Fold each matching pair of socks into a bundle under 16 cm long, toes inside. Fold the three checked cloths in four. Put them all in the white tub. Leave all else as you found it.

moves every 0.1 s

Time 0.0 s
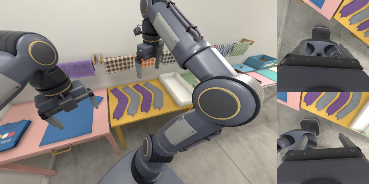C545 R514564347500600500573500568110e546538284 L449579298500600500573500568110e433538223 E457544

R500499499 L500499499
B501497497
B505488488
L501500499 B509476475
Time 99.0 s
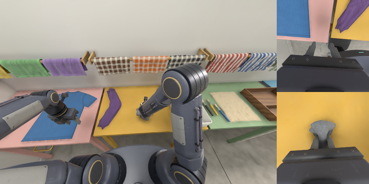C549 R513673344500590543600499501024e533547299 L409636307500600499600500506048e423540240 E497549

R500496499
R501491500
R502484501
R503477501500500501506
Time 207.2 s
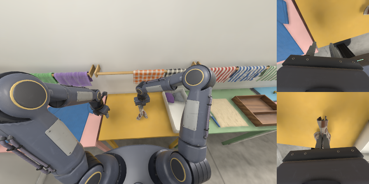C549 R509668354500600500595500531003e559561319 L441658330501600500593499464045e439539279 E497549

hold
hold
hold
hold
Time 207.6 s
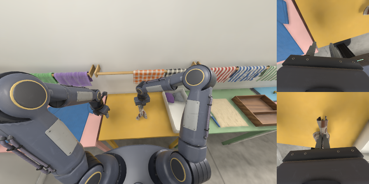C549 R509668354500600500595500531003e560561319 L441658330501600500593499464045e439539279 E497549

hold
hold
hold
hold
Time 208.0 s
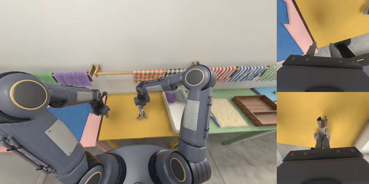C549 R509668354500600500595500531003e560561319 L441658330501600500593499464045e439539279 E497549

hold
hold
hold
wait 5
R502498499500502500500
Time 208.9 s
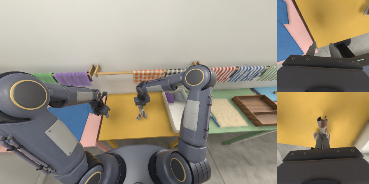C549 R509668354500600500595500531003e560561319 L441658330501600500593499464045e439539279 E497549

R504496499500504501500
R507493498500508502500
R510490498501511502500
R513488499501514502500
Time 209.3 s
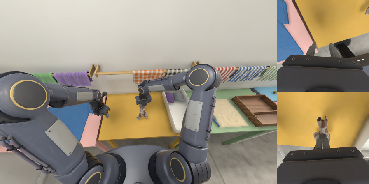C549 R512666353498600500598502521003e562558316 L441658330501600500593499464045e439539279 E497549

R515487499500515502500
R517487499500516503500
R519487499500516503500
R520489499500516502500
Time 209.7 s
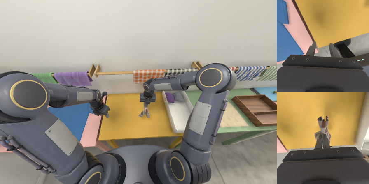C549 R518660354494600501600506498003e567554310 L441658330501600500593499464045e439539279 E497549

R520490500500516502500
R520490501501516503500
R522491500501516503500
R522493500500515502500
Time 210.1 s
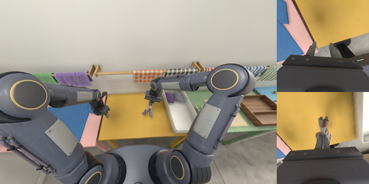C549 R526657354491600504597509478003e572551303 L441658330501600500593499464045e439539279 E497549

R523494501500516502500
R524495501500516502500
R525496501501516503500
R526498501502515503500
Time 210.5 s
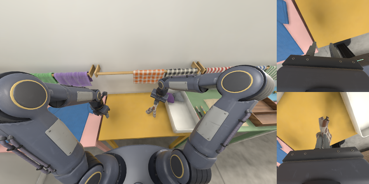C549 R537654355489599507588513454003e576548298 L441658330501600500593499464045e439539279 E497549

R528499502503515503500
R531499503504515504500
R533499503505515504500
R537499504505515504500
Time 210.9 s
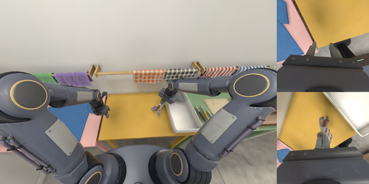C549 R550654356485598515575521437003e581547292 L441658330501600500593499464045e439539279 E497549

R539499504505515504500
R540499505506515504500
R540499505506515504500
R539499505505515503500
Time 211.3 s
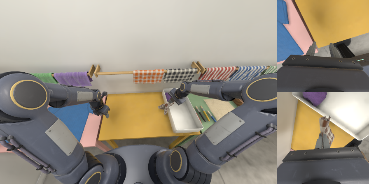C549 R566654359484595526557530424003e586546286 L441658330501600500593499464045e439539279 E497549

R538499505505514503500e512503491
R535499505505514504500
R534500505506515504500
R530500506507515504500
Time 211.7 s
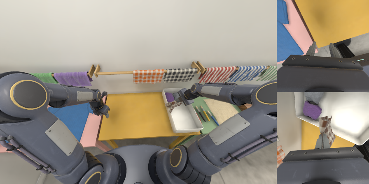C549 R582654362485592536538539416003e590547282 L441658330500600500593500464045e439539279 E497549

R525501506507514504500
R522506509509512503500
R519513511511511502500
R518520514512511502500
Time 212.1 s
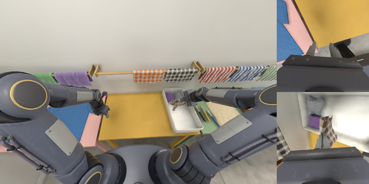C549 R591656365488587547523549416003e595550282 L441658330500600500593500464045e439539279 E497549

R517524516512511502500
R514526515511510502500
R510523513510508502500
R506516509508506501500
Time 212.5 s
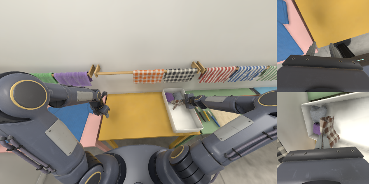C549 R598668372494577563507564423003e607561286 L441658330500600500593500464045e439539279 E497549

R504509505505504500500
R501504502
hold
hold
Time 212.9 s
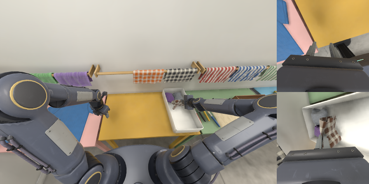C549 R599671374496574567505567426003e611566287 L441658330500600500593500464045e439539279 E497549

hold
hold
hold
R498499499
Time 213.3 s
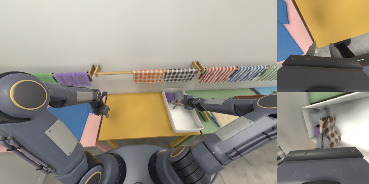C549 R599671374496574567505567426003e610565287 L441658330500600500593500464045e439539279 E497549

hold
R498499499
hold
hold
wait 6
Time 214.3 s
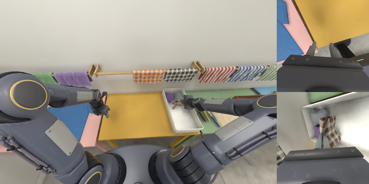C549 R598671374496574567505567426003e610565287 L441658330500600500593500464045e439539279 E497549

R499499502
R499500505
R499502508
R500503511
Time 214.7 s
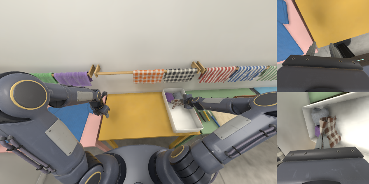C549 R598672377496574567505567426003e610566289 L441658330500600500593500464045e439539279 E497549

R499504511
R499506510
R499508507
R500508504
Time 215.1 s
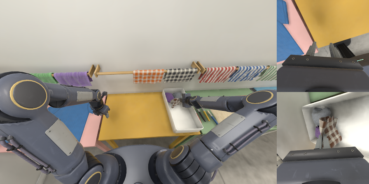C549 R598675381496574567505567426003e610569294 L441658330500600500593500464045e439539279 E497549

R500510500
R500511498501500501500
R499511495
R500508493500500500500
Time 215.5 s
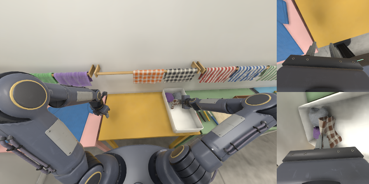C549 R598679380495574567504567426003e613574294 L441658330500600500593500464045e439539279 E497549

R500506490
R500504487
R500503485
R501502484
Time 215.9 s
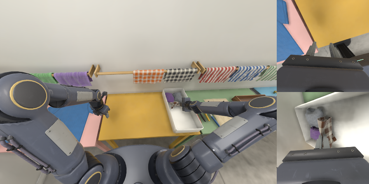C549 R598682375496574567504567426003e615575292 L441658330500600500593500464045e439539279 E497549

R500503485
R500504486
R500506488
R500507489
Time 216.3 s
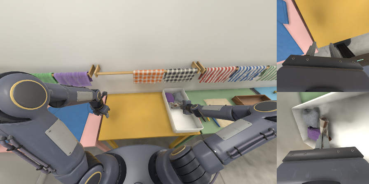C549 R599684370496574567504567426003e618576288 L441658330500600500593500464045e439539279 E497549

R499509489
R500509489
R500509490
R500509490
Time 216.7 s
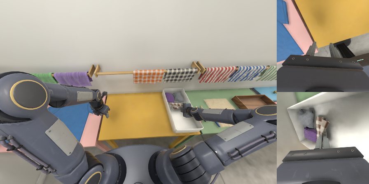C549 R599688366496574567504567426003e621580286 L441658330500600500593500464045e439539279 E497549

R499510490
R500510490
R500509491
R500509491
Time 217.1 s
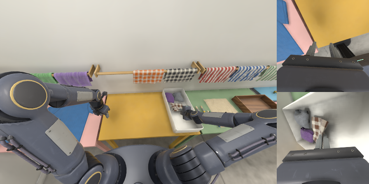C549 R599693362496574567504567426003e624584284 L441658330500600500593500464045e439539279 E497549

R500510491
R500511491
R500509492
R499508493
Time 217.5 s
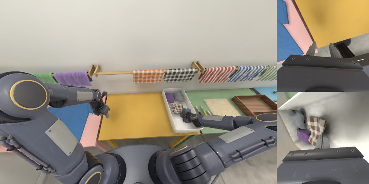C549 R599697359496574567504567426003e626589283 L441658330500600500593500464045e439539279 E497549

R499505495
R500503496
hold
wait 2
R499499499500500500514
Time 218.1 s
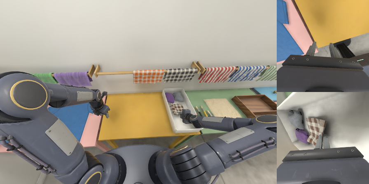C549 R599699358496574567504567426003e627590282 L441658330500600500593500464045e439539279 E497549

hold
hold
hold
hold
hold
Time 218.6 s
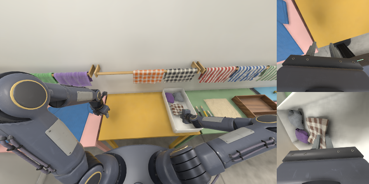C549 R599699358496574567504567426017e627590282 L441658330500600500593500464045e439539279 E497549

R500499497498500500500
R500499493496500500500
R500498489492500499500
R500497486489500499503
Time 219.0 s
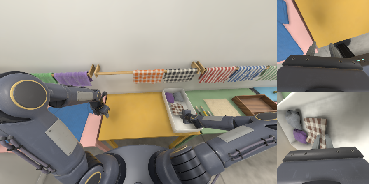C549 R600699355496578562505562422017e625586284 L441658330500600500593500464045e439539279 E497549

R500492487487500499500
R500486490486500499506
R500478493486500499500
R500473495486500499508
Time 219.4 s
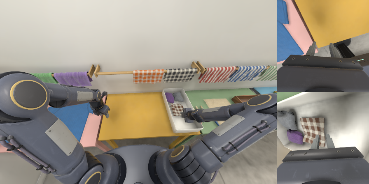C549 R600693351497589545505546411023e611570293 L441658330500600500593500464045e439539279 E497549

R500472497488499499500
R499474500490498499508
R498476503491497499500
R497476506491497499508
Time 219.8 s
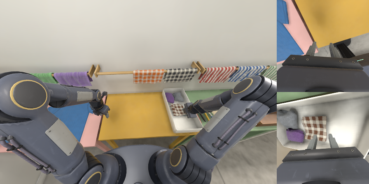C549 R600683351497595531508531405039e593557298 L441658330500600500593500464045e439539279 E497549

R496477510491497498500
R495479512491497498507
R495481513492497499500
R496483513493498499500
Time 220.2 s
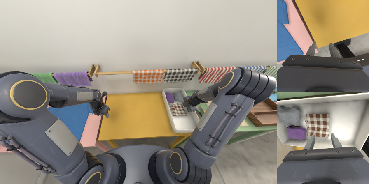C549 R598674356498598519513519403054e581553302 L441658330500600500593500464045e439539279 E497549

R497488509495498499500
R497494505
R499497502499499500500
hold
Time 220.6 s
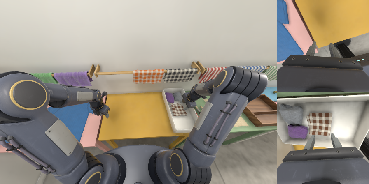C549 R597670359498599514515514402054e578553304 L441658330500600500593500464045e439539279 E497549

hold
hold
R499499499
R498499499 B500499500
R497499499 B500498500
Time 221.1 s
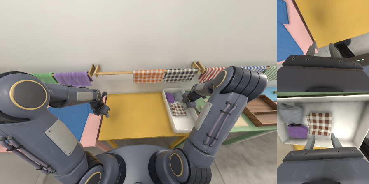C549 R597670359498599514515514402054e578553304 L441658330500600500593499464045e439539279 E497549

R496499499 B501496500
R495499498 B501495500
R494500498 B501493500
R493500497 B501492501
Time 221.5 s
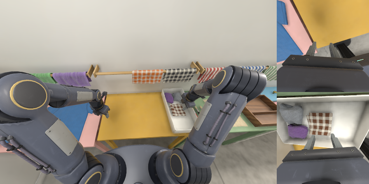C549 R595670359498599514515514402054e577552304 L441658330501600500593499464045e439539279 E497549

R492499497 B501491501
R490499497 B501491500
R489499497 B501490500
R488499496 B502488501
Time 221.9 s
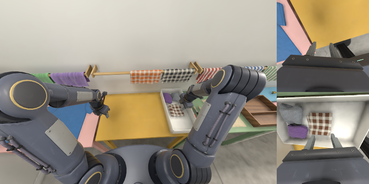C549 R591670358498599514515514402054e575551303 L441658330500600500593500464045e439539279 E497549

R487499497 B502487501
R487500497 B502486500
R486500496500501500500 B502486500
R486499495 B502485501
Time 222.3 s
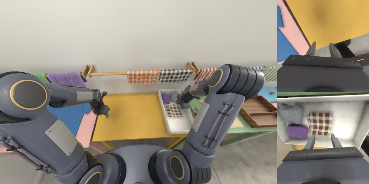C549 R585670357498599514514514402054e571550303 L441658330500600500593500464045e438539279 E497549

R484499496 B502485501
R484499496 B502484501
R484500496 B502484501
R483500495 B502483501
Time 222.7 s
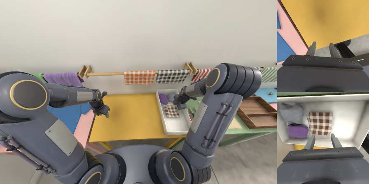C549 R578670355498599514514514402054e568549302 L441658330500600500593500464045e438539279 E497549

R483499495 B502482500
R484499496 B502482500
R483499496 B502482501
R483500496 B503483501
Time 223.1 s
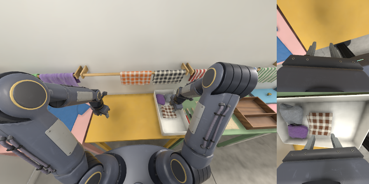C549 R571670354498599514514514402054e564548302 L441658330500600500593500464045e438539279 E497549

R483499495 B503483501
R483499496 B502483501
R484499496 B502483501
R485499495 B502484500
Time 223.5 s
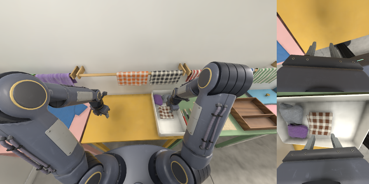C549 R564670352498599514514514402054e560547301 L441658330500600500593500464045e438539279 E497549

R485499496 B502485500
R485500496 B502485501
R485499496 B502486501
R486500497 B502486501
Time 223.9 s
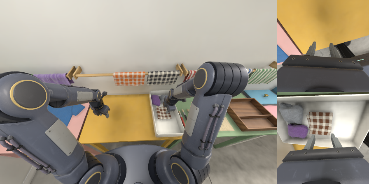C549 R558670351498599514514514402054e556546301 L441658330500600500593500464045e438539279 E497549

R488499497 B502487500
R489499497 B501488500
R490499497 B501489500
R490499497 B501491501
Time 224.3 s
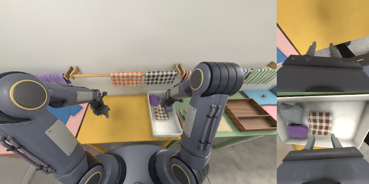C549 R553670350498599514514514402054e553546300 L441658330500600500593500464045e439539279 E497549

R492499497 B501492501
R493500498 B501493500
R494500498 B501493500
R495500498 B501495500
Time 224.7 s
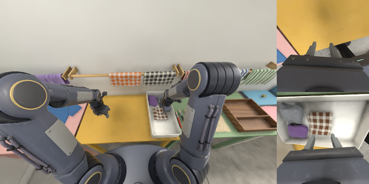C549 R551670350498599514514514402054e552546300 L441658330500600500593499464045e439539279 E497549

R497499498 B501496500
R498499498
R498499499
hold
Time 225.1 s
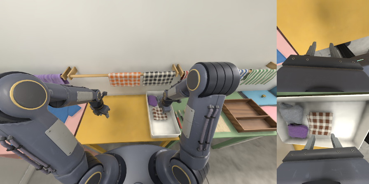C549 R550670349498599514514514402054e551545300 L441658330500600500593500464045e439539279 E497549

hold
hold
R500497499500498500500 L500497499500501500500
R499494499500495500500 L500495500500502500500
R497489499500492499500 L501492501501503501500
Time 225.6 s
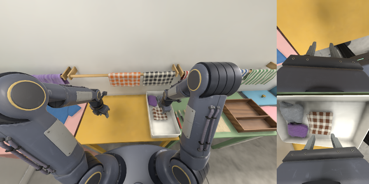C549 R549669349498599514517514402054e552545299 L441657330501600500593499462045e439539278 E497549

R496486499499489499500 L501489501501504501500
R496483499499486499500 L501486502501505501500
R496482499499484499500 L501484503501506502503
R495481499499483499500 L501485503501506502500
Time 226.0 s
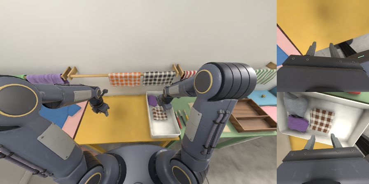C549 R548663349497599512536512407054e554543295 L442652331499600501590502456045e438538275 E497549

R494481499499483499500 L501485504502507501500
R494482500499484498500 L501485504502506501500
R494482500499484498500 L501484504501506502500
R494482500499484499500 L501485505501506502500
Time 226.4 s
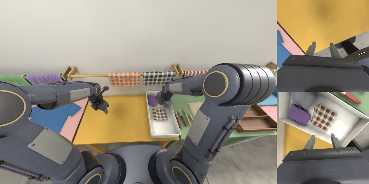C549 R545655350497599510557510419054e557541290 L442646333497600504585505448048e436537271 E497549

R494482500499483499500 L501486506501507501500
R494483500499483499500 L501486505501507501500
R493483501499483499500 L501485506501506501500
R494483501499484499500 L501485506501506502500
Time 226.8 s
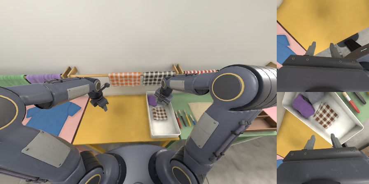C549 R542648350496600507576508435054e560540287 L442640336495600505580507440048e435537269 E497549

R494483501499484499500 L502486506502506502503
R493483501500484499500 L502486507502506501500
R493484501500484499500 L501487507501506501500
R493484501499484498500 L501487507501506501500
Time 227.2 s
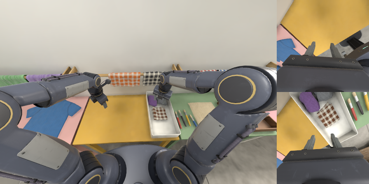C549 R540641351496600506589506455054e562539285 L443634339494600508574510433051e435537267 E497549

R493485501499484498500 L502487507501506502500
R492485502499483499500 L502486508501507502500
R493485502499483499500 L502486508501507501500
R493485502499484499500 L502487508502506501500
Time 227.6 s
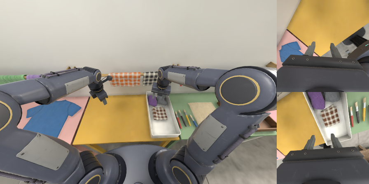C549 R536635352497600503598503478054e562539285 L443628343492599510567512427051e435537267 E497549

R492485501499484499500 L502487508502506501500
R492485501499483499500 L502487508501506502500
R493486502499484498500 L501488508501506502503
R492487503499484498500 L502488509501506502500
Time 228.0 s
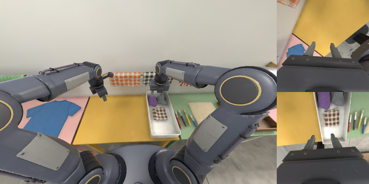C549 R533629353499600501600501502054e562539286 L444623347491599512560515421051e435537268 E497549

R492487502499484499500 L502487509501506501500
R492487502501484498500 L502488509501506501500
R493487503502485498500 L502489508501506501500
R495492501501491499500 L501493504
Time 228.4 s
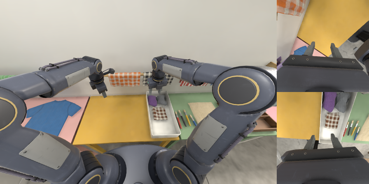C549 R530623355501600502597498525054e561539286 L445618351491599514552517416054e436537269 E497549

R499497500
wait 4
R501500499
hold
hold
